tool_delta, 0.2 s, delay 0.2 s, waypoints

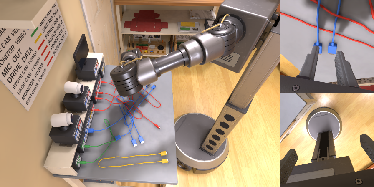R 343 412 1036, 0 100 0, 60 0 80, 110. L 23 849 758, 21 94 26, -77 0 63, 29. Base. Camera 924, -1 78 63, 100 1 0

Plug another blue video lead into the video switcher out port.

R500500500 L477479531495486488500 B500500500
